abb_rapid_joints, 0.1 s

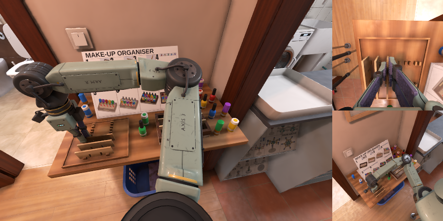R joints 12 108 -80 113 -70 92 1, 521 320 57, 0 0 -100, 98 21 0, 5. Torso joints 542. Base. Camera 238 1 475, 72 1 -70, 1 -100 0
MoveAbsJ [12.2,107.7,-79.7,112.7,-69.6,92.3,0.5], vmax, fine, tool0;
g_MoveTo 4.7;
Set_torso [541.9];
Set_base [0.0,0.0,0.0];

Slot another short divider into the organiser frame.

g_MoveTo 0.0;
Set_base [-0.1,0.1,0.0];
